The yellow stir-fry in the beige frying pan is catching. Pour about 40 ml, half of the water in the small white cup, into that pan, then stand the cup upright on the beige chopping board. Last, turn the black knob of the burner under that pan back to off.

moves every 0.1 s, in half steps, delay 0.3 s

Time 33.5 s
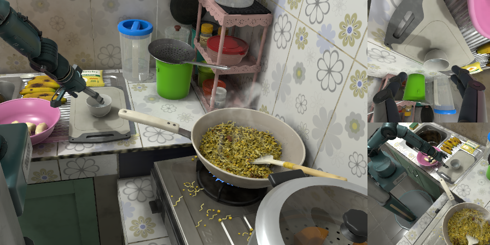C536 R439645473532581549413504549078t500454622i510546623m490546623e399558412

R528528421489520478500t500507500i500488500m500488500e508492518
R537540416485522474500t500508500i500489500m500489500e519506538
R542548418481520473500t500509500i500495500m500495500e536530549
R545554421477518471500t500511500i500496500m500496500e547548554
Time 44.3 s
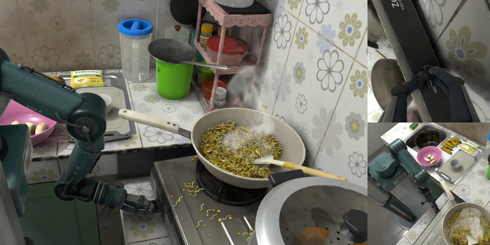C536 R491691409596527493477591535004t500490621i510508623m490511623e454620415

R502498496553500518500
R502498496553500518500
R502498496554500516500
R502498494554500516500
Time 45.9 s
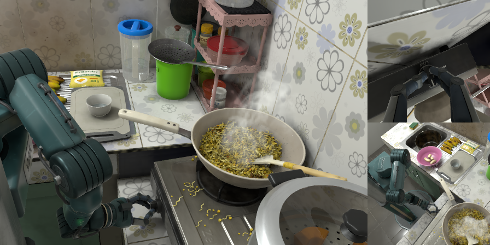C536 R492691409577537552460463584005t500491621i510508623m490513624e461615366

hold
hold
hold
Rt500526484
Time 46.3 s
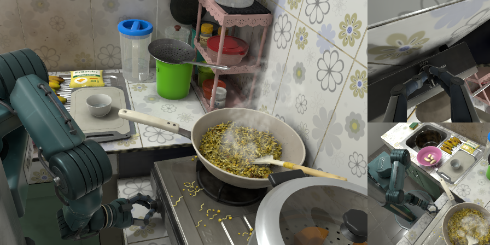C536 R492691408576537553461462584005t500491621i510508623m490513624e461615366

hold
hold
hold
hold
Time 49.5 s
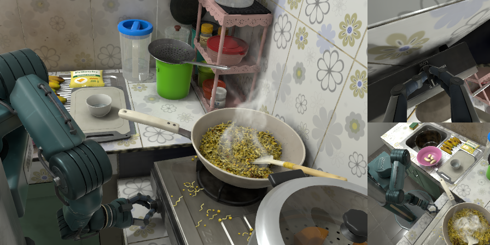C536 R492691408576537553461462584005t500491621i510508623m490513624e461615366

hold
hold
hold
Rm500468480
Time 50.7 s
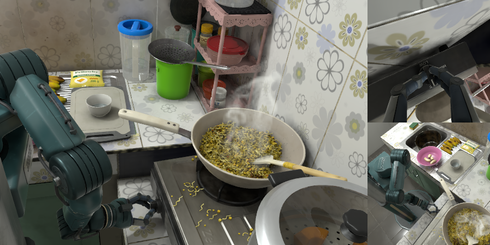C536 R492691409576537553461462584005t500491621i510508623m490513624e461615366

Rt500499500i500501500m500501500
Rt500498500i500502500m500502500
Rt500497500i500502500m500502500
Rt500497499i500503499m500502499
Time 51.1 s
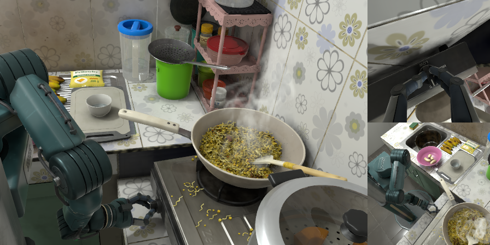C536 R491691409576537553461462584006t500491621i510508623m490513624e461615366

R501500498t500490500i500511499m500507499
Rt500483501i500521499m500515498
Ri500517500m500514499
Ri500509500m500507499
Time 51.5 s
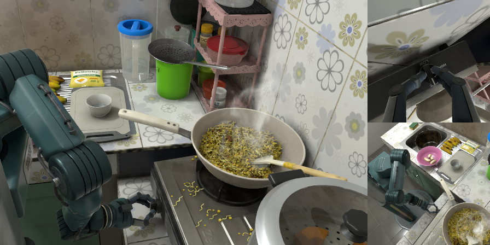C536 R492690408577536553461461583013t500487621i510512623m490518624e461615365

Rt500496500i500502500m500501500
Rm500498500
hold
hold
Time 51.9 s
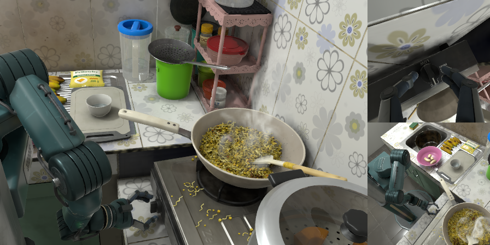C536 R492690408577536553462461584044t500472622i510529623m490531623e461615365

hold
R494498500
R490498498
R483494495498500499500
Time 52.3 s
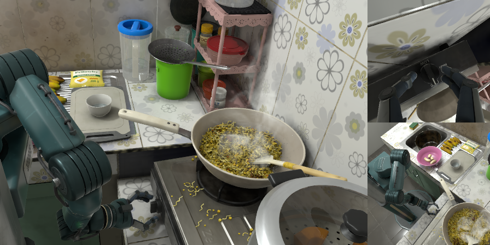C536 R492690408577536553461461584045t500470622i510529623m490529623e461615365

R474490494497500501500
R468480498492500503500
R468468504485498505500e491460481
R470458509480498507500
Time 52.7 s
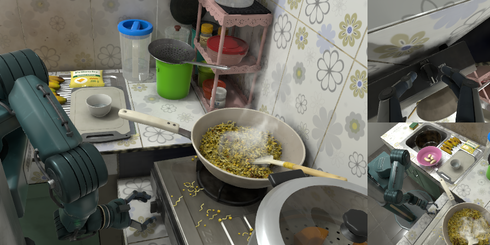C536 R490690407577537552461461584045t500470622i510529623m490529623e459615363

R475456514479498509500
R482464512482498508500
R488476508488500504500
R493488506495500502500
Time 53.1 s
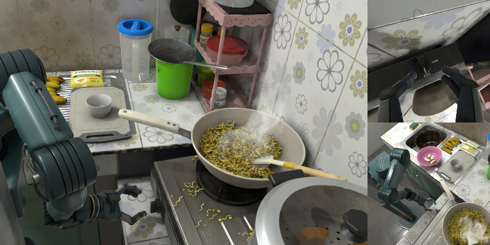C536 R483683408575545549462469587045t500470622i510529623m490529623e456607360

R497496503
hold
hold
hold
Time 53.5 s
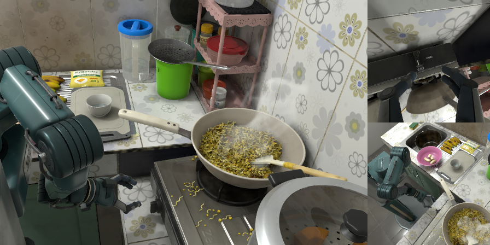C536 R480678409573553544463476590045t500470622i510529623m490529623e459599363

hold
hold
hold
hold
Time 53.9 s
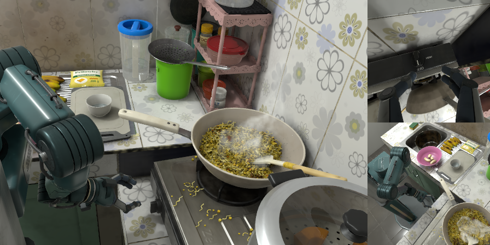C536 R480678409573553544463475590045t500470622i510529623m490529623e459599363

hold
hold
hold
hold
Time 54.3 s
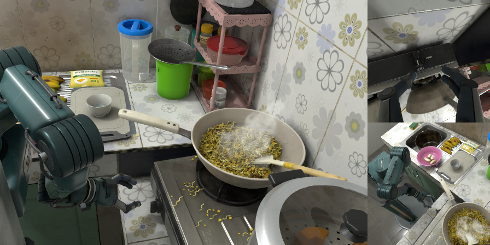C536 R480678409573552544463475590045t500470622i510529623m490529623e459599363

hold
hold
hold
hold
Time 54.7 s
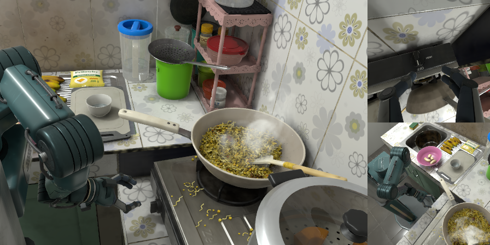C536 R480678409573552544463475590045t500470622i510529623m490529623e459599363

hold
hold
hold
hold
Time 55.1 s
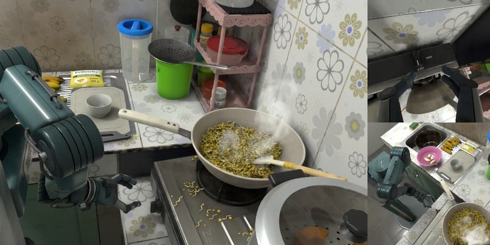C536 R480678409573552544463475590045t500470622i510529623m490529623e459599363

hold
hold
hold
hold
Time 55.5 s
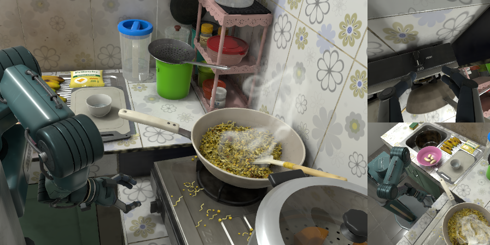C536 R480678409573552544463475590045t500470622i510529623m490529623e459599363

hold
hold
hold
hold
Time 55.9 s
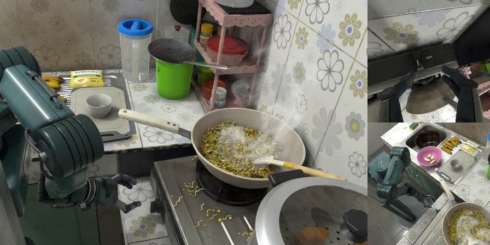C536 R480678409573552544463475590045t500470622i510529623m490529623e459599363

hold
hold
hold
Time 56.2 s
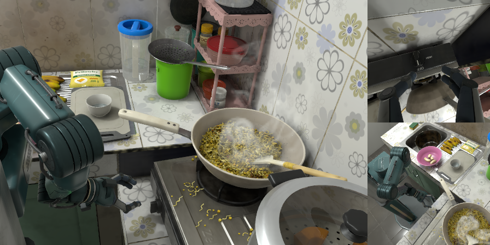C536 R480678409573552544463475590045t500470622i510529623m490529623e459599363

hold
hold
hold
hold
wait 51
done
